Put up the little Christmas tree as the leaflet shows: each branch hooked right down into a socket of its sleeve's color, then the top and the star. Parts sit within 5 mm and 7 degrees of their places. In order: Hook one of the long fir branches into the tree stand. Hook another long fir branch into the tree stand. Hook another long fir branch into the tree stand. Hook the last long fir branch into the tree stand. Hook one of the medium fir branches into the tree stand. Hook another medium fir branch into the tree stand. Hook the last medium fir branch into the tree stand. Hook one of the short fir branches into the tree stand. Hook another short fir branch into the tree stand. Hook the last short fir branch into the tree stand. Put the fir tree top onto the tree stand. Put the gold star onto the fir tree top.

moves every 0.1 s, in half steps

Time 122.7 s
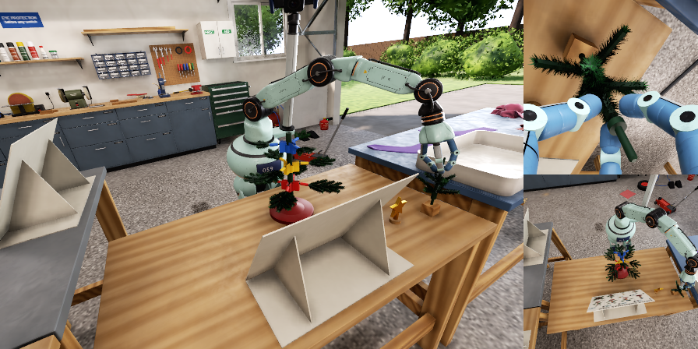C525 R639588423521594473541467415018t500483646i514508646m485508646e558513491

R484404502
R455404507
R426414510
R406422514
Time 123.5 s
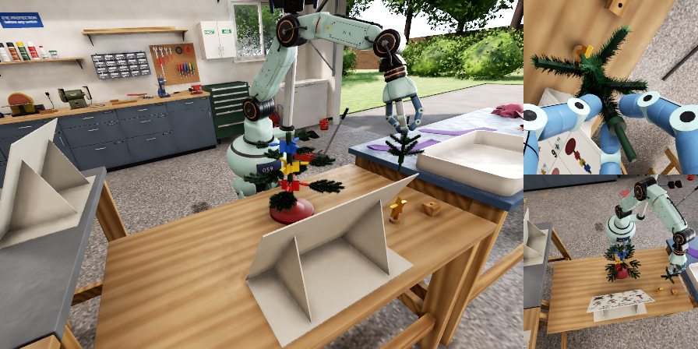C525 R604554428521594473541466415018t500483646i514508646m485508646e531477502

R392442516
R392442516
R392444516
R390444516500502500500
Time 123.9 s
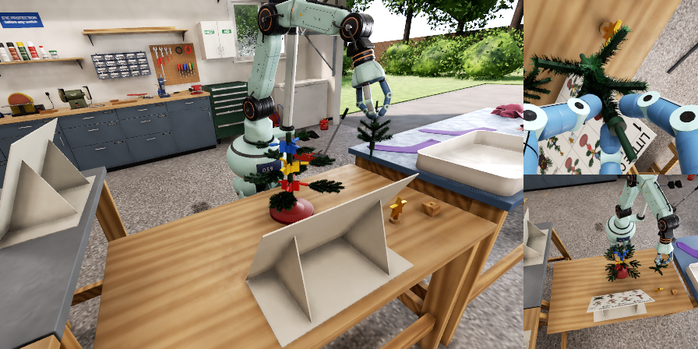C525 R580541431521594473541466415018t500483646i514508646m485508646e515466513

R390444516
R391444518
R392444516
R392446516
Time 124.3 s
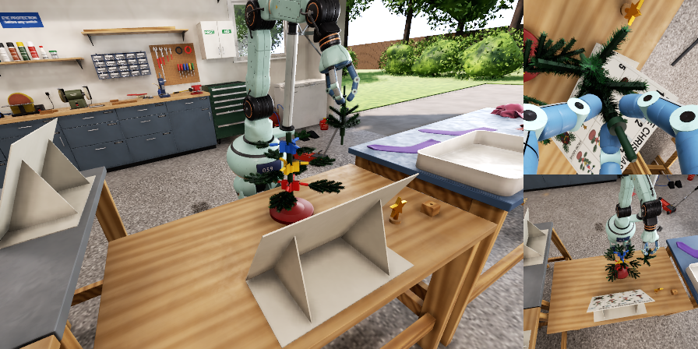C525 R556529435522594473540466415018t500483646i514508646m485508646e502459526

R389446514
R390448516
R390448516
R390452516
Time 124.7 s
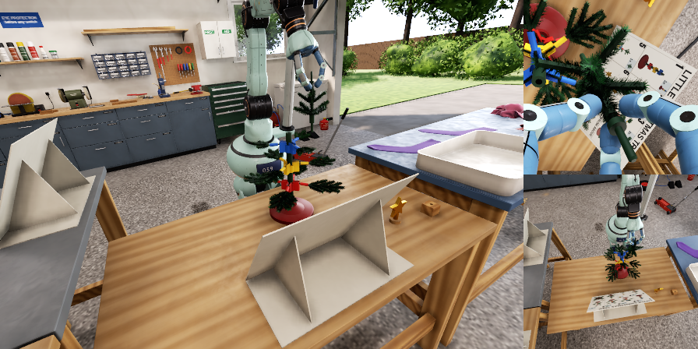C525 R532517438522594473540466415018t500483646i514508646m485508646e496457538

R396462514
R422486510
R448506506
R475510502
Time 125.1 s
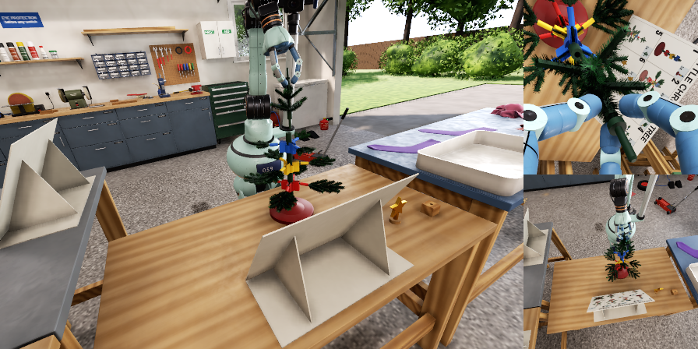C525 R517515440521594473540466415018t500483646i514508646m485508646e498457544

hold
hold
R500500500
hold
R500504500501502502500
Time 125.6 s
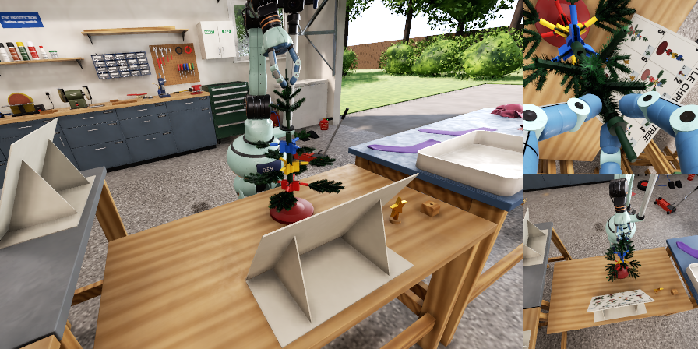C525 R517515440521594473540467415018t500483646i514508646m485508646e498457544

R500508500
R498510501
R497510499
R500510500
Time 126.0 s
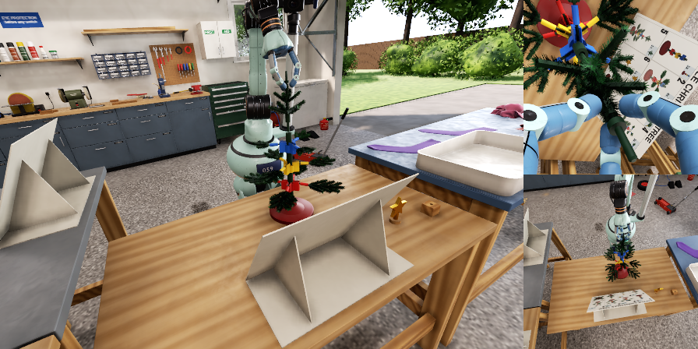C525 R517517440520594473540467414018t500483646i514508646m485508646e498457544

R500508500
R500508500
R500508500
hold
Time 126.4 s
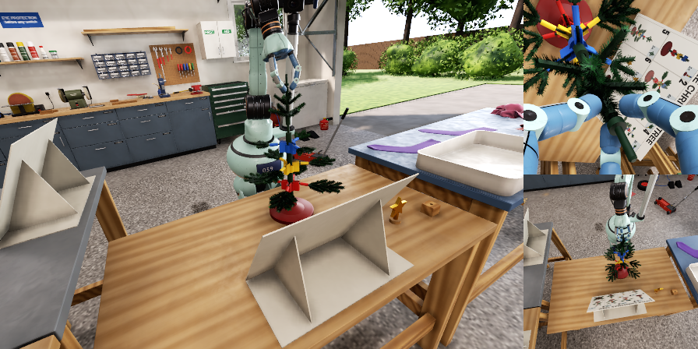C525 R517519440520594473540467414018t500483646i514508646m485508646e498457544

hold
hold
R500510500
R498522501
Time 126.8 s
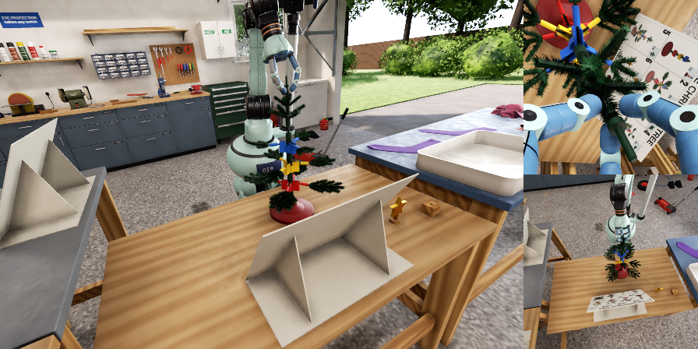C525 R517521440520594473540467414018t500483646i514508646m485508646e498457544

R498528501
R500526500
R500522500
R500514500
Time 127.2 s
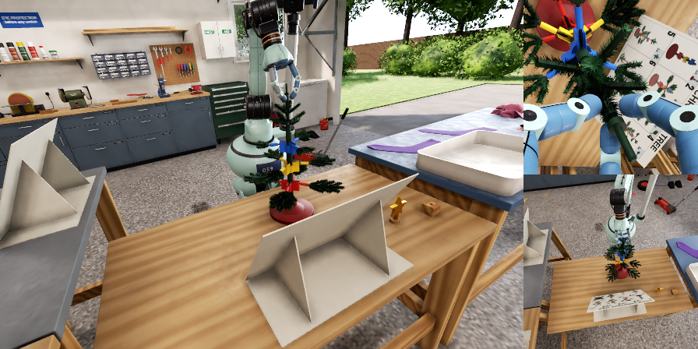C525 R516526440520594473540467414018t500483646i514508646m485508646e498457543

R500506500
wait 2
R500504500t500508497i489494495m511494495
Rt500499500i499500500m501500500
Rt500498500i502501500m498501500
R500500500t500496500i503502500m496502500
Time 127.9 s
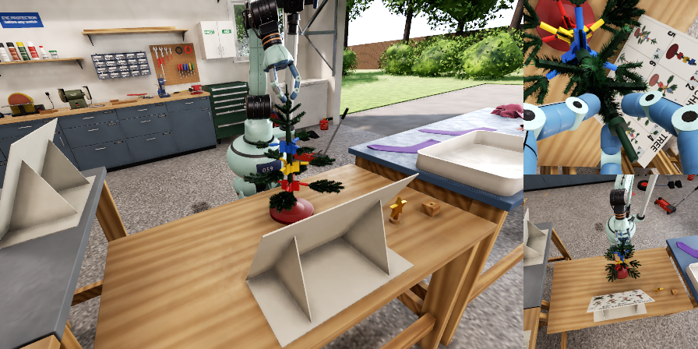C525 R516526440520594473540467414022t500481646i516510646m484510646e498457544

R499476498t500489500i509505500m490505500
R499446498t500488500i511506500m489506500
R502416499t500492500i508504500m492504500
R506402500500498500500m497502500
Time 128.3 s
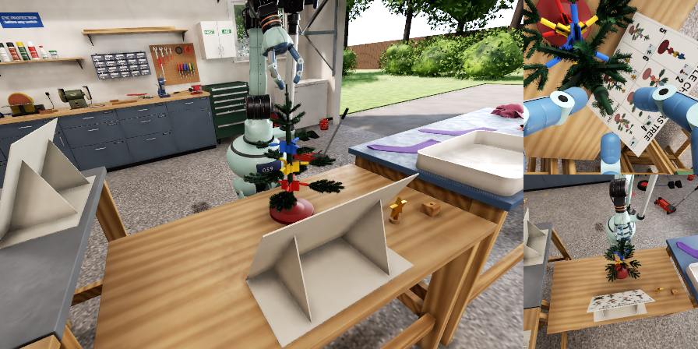C525 R517512440520594473540467414044t500470646i526515646m474515646e498457544

R521420494501492504500
R543450489502486506500
R571494482502478510500
R592530478503470514500
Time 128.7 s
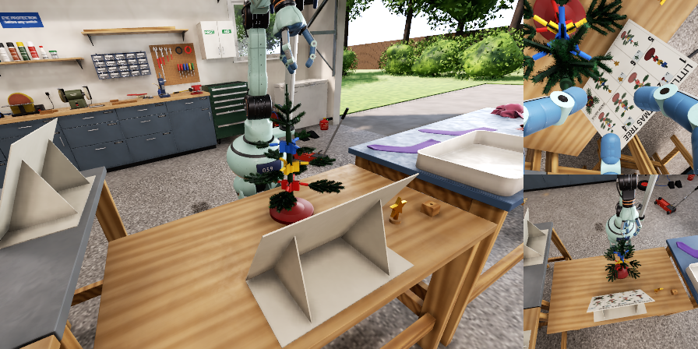C525 R528505438517596477553471420044t500470646i526515646m474515646e497457538

R601554472503468514500
R598564471503468512500
R595572473504468509500
R592576472504468509500
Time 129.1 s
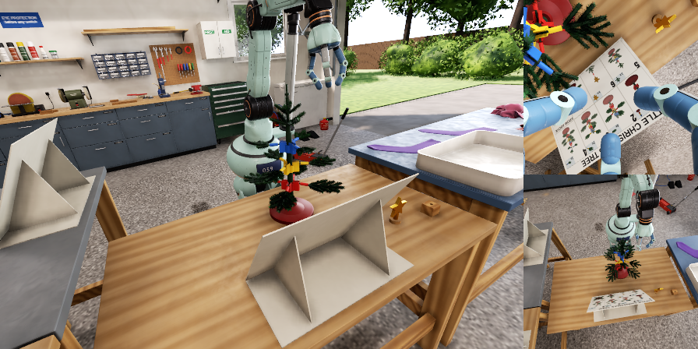C525 R550520432512598483573480434044t500470646i526515646m474515646e502460523

R589580470504468509500
R589582470504470509500
R585582470506470509500
R585584470505470507500
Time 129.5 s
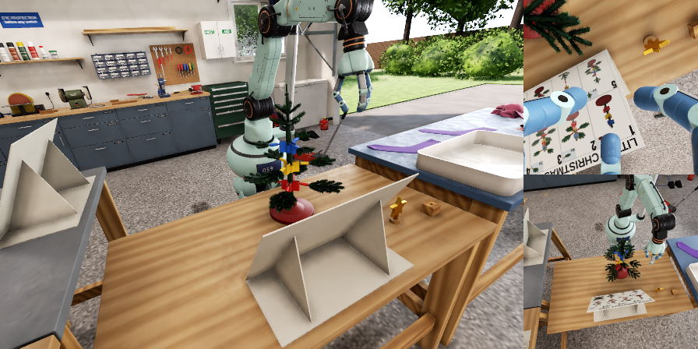C525 R569538426507599490587489453044t500470646i526515646m474515646e515468507

R583586471505470507500
R581588472505470507500
R579588472504472505500
R578590473504474505500
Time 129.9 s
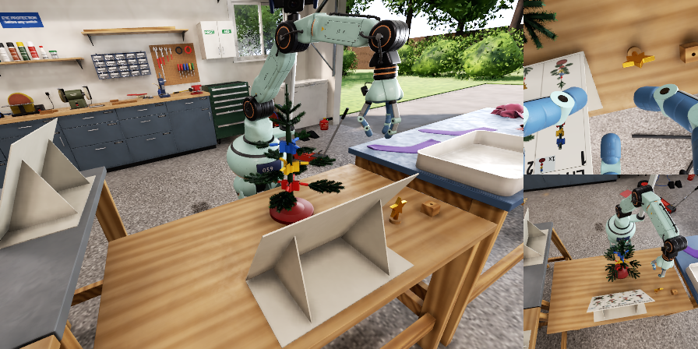C525 R585555421503600494595495470044t500470646i526515646m474515646e529483493

R574594475506474504500
R566598476506476504500
R555606480503480503500
R541612484503486501500
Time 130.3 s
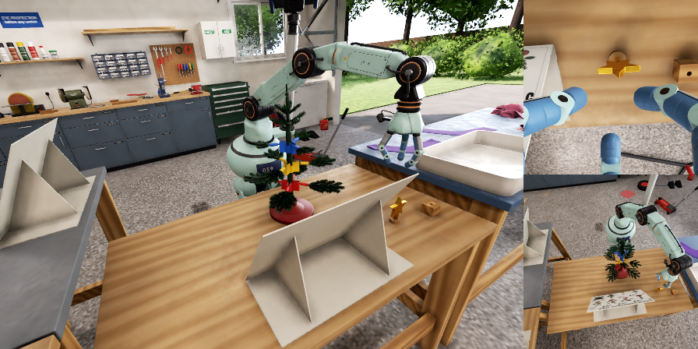C525 R601580416499600500599500489044t500470646i526515646m474515646e543504483

R528614489502492499500
R517612493500494500500
R507592497
R504564499
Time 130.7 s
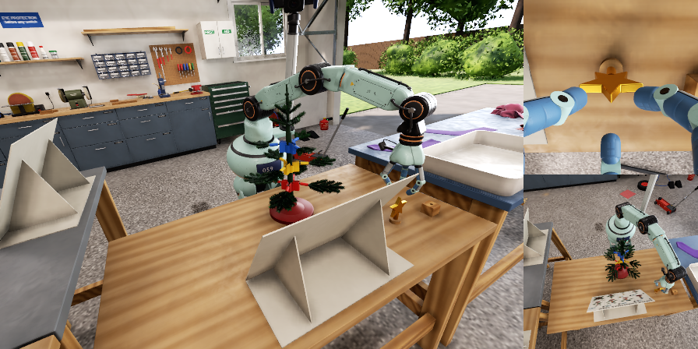C525 R604600415499600500600501493044t500470646i526515646m474515646e548518479

R500534500
hold
hold
hold
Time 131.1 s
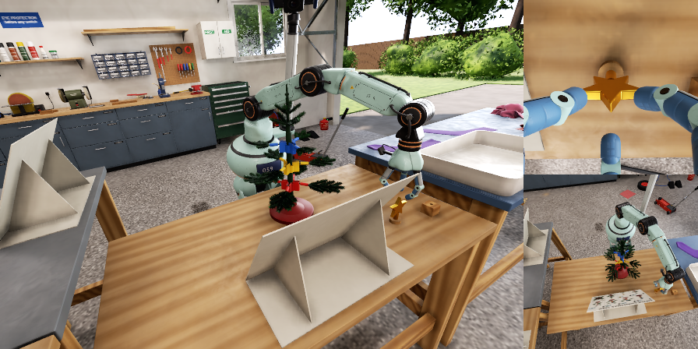C525 R604604415499600500600501493044t500470646i526515646m474515646e548520478

R501518497500498500500
R501538497
R501548497497498499500
R499548498
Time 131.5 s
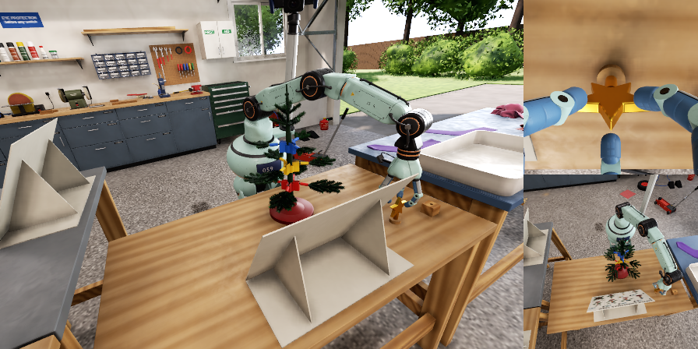C525 R604611415499600500600501494044t500470646i526515646m474515646e549523477

R499542498
R500538500
R500522500
R500506500
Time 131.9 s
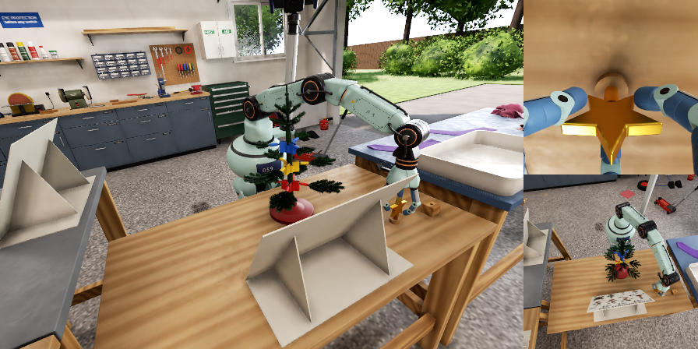C525 R604619414500600499600500494044t500470646i526515646m474515646e550527477

R500500500
hold
Rt500508501i495498501m505497501
Rt500507501
Rt500508501i495497501m506497501
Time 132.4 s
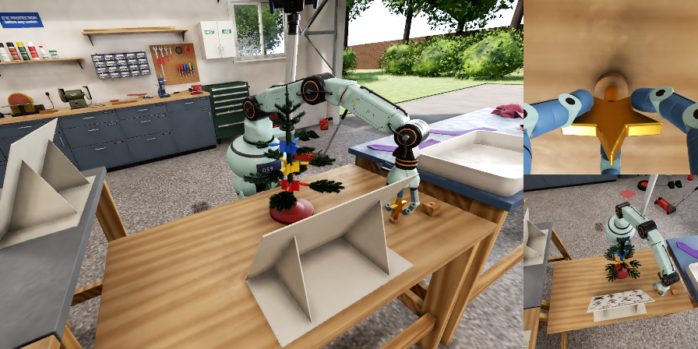C525 R604619414500600499600500494035t500476647i523513647m478513647e550527477

Rt500506500i494496500m507496499
Ri495497499m508496498
Rm508495498
Rm508496498
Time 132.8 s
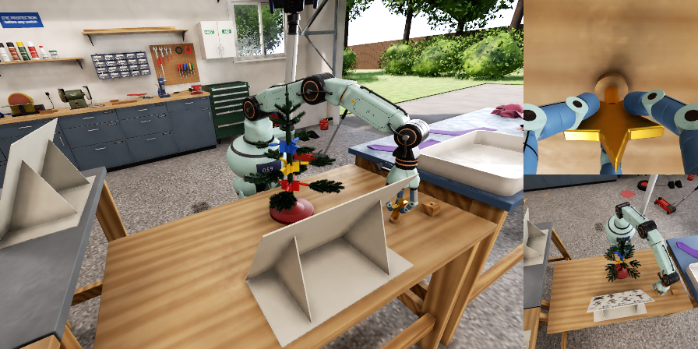C525 R604619414500600499600500494022t500481647i518510647m485509646e550527477

Rm507496498
Ri498499500m508495497
Rt500501499i496499500
Ri495499500
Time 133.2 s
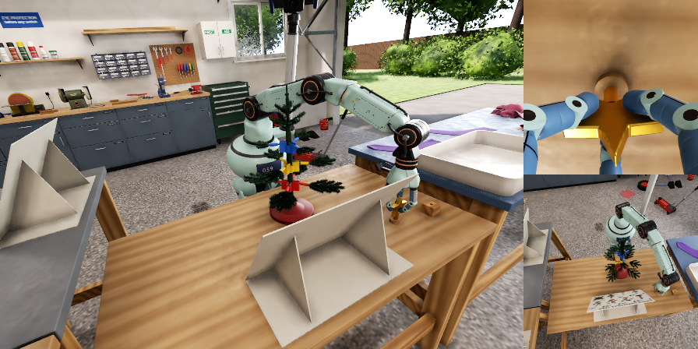C525 R604619414500600499600500494020t500480647i518509647m488507646e550527477

Rt500502498i493500499
Rt500503498i492501498
Rt500504498i491501497
hold
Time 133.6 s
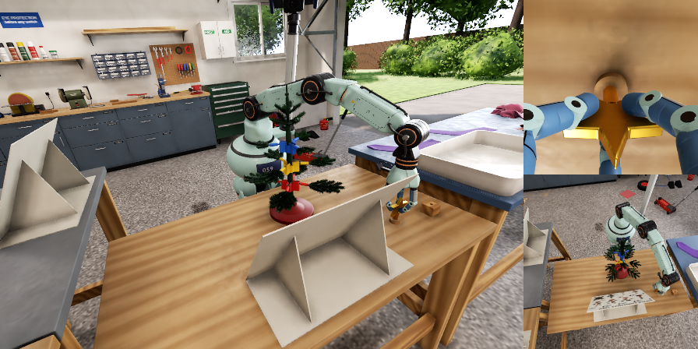C525 R604619415500600499600500494019t500480646i516510647m487507646e550527477

hold
hold
hold
R500474500
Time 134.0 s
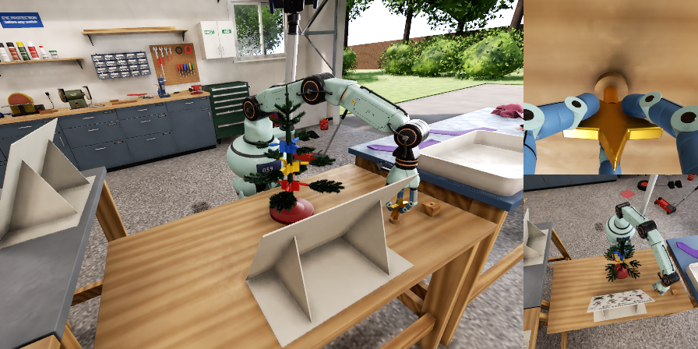C525 R604618415500600499600500494019t500481646i515510647m487507646e550527477

R500442500
R498410501
R496392501
R485384506
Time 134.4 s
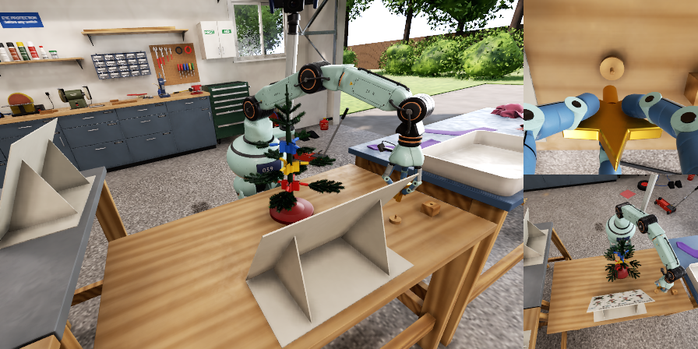C525 R604601414500600499600500494019t500481646i515510647m486507646e548517479

R470386510
R452390515500500500500
R440396518
R433400521502500499500
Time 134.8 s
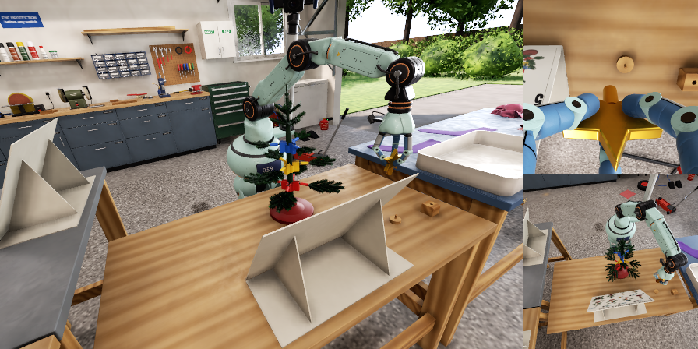C525 R592574418501600498600499494019t500481646i515510647m486507646e539498484

R427402523501500497500
R425406524
R425408524500498500500
R423408523
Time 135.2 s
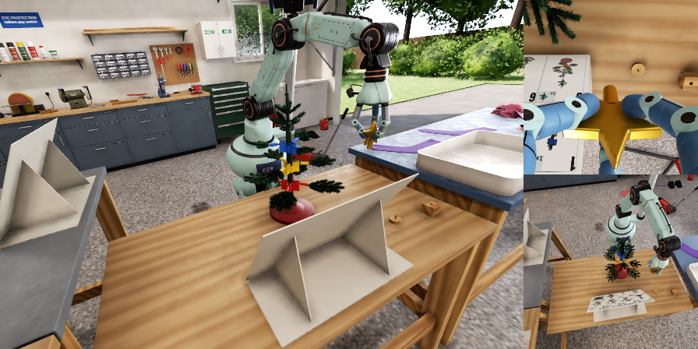C525 R578556422502600498600498495019t500481646i515510647m486507646e526481494

R421410523500500500500
R419410524
R420410526
R420412526500500500500
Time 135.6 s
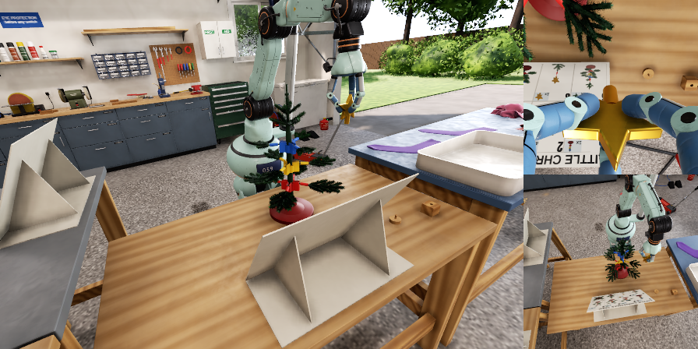C525 R560536427503600497600497495019t500481646i515510647m486507646e515469504

R417414525
R417414523502500499500
R417416523
R414420526500500500500
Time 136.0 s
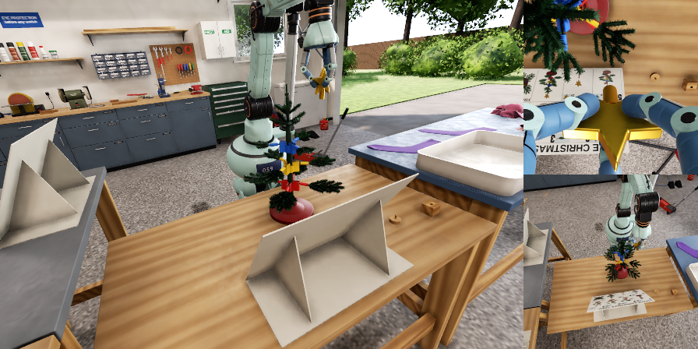C525 R540515434504600497600496495019t500481646i515510647m486507646e506463515

R412422527
R409428526500498500500
R415440524
R434470518500500500500
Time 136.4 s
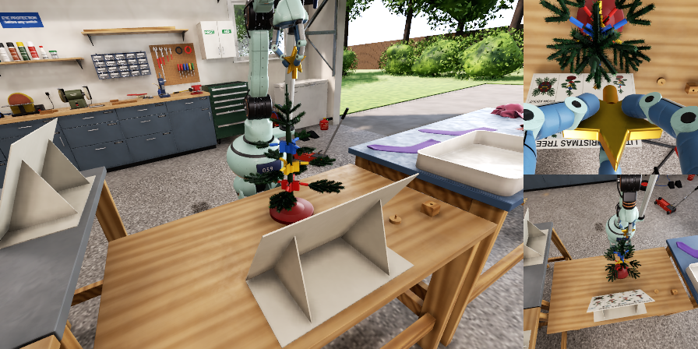C525 R521500439505600496600494496019t500481646i515510647m486507646e500460523

R458498513
R479506506
R494502500
hold
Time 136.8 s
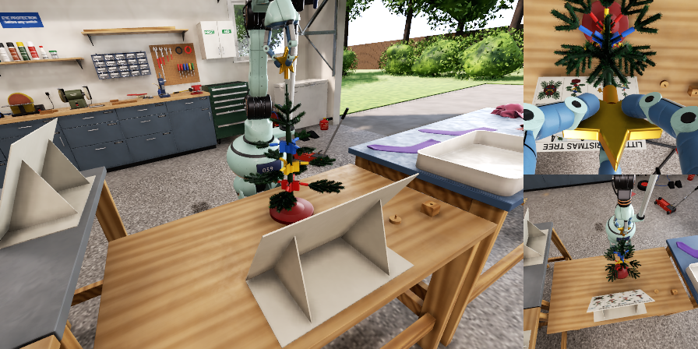C525 R517501440505600496600495496019t500481646i515510647m486507646e499459526

hold
R496508501497498499500
R494514502496498495500
R496512501496498495500
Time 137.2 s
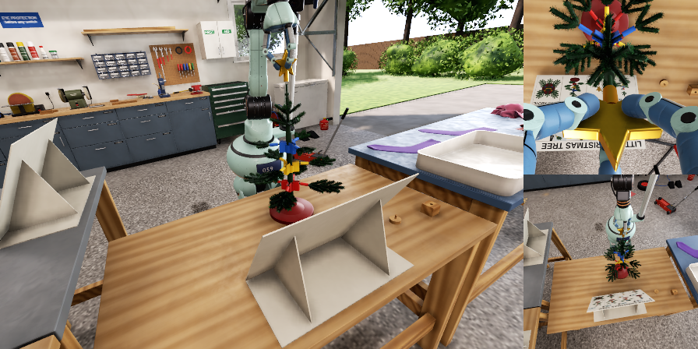C525 R516503441507600495600493497019t500481646i515510647m486507646e499458528

R500510500
R500510500
R500508500
R500508500
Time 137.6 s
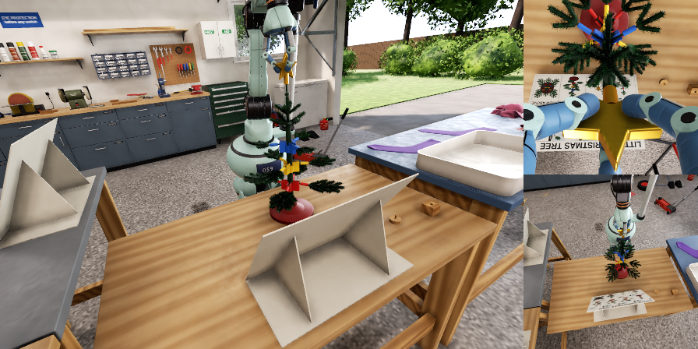C525 R516505440508600494600492497019t500481646i515510647m486507646e499458529

R500508500
hold
hold
hold
R500508500500502500500
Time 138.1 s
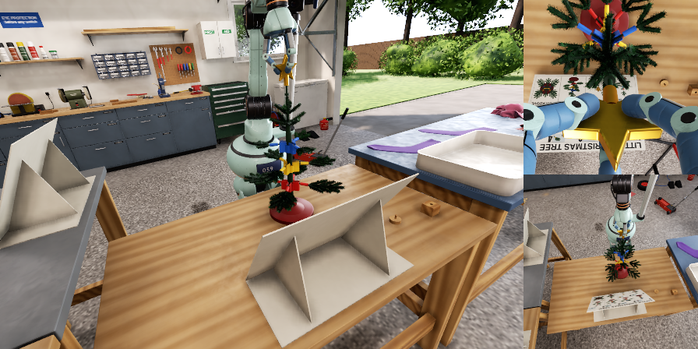C525 R516506440508600494600492497019t500481646i515510647m486507646e499458529

R500518500
R500522500
R498522501
R500516500
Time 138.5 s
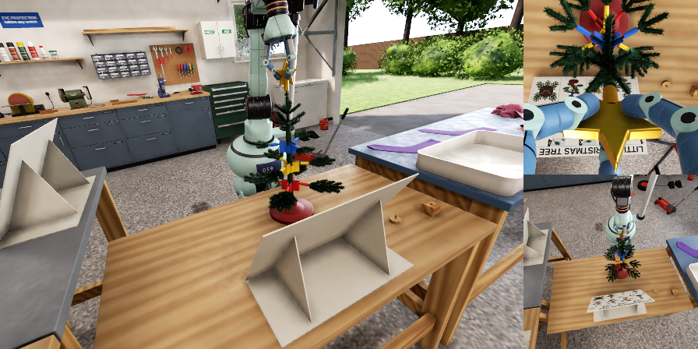C525 R516510440508600494600492496019t500481646i515510647m486507646e499458530

R500512500
R500506500
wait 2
R500504500t500500501i501500500m504498498
Rt500499500i499500500m501500500
Rt500498500i502501500m498501500
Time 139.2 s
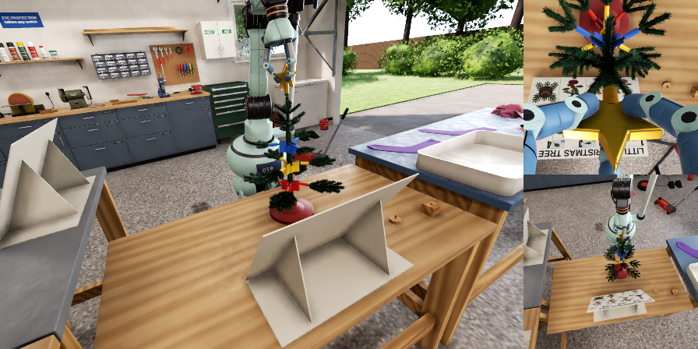C525 R516512441508600494600492496020t500480646i516510647m486507646e499458530

R499498498t500496500i503503500m496502500
R499474498t500489500i510506500m488507500
R500446500t500477500i520511499m478514499
R501428504t500468500i528515499m471518500
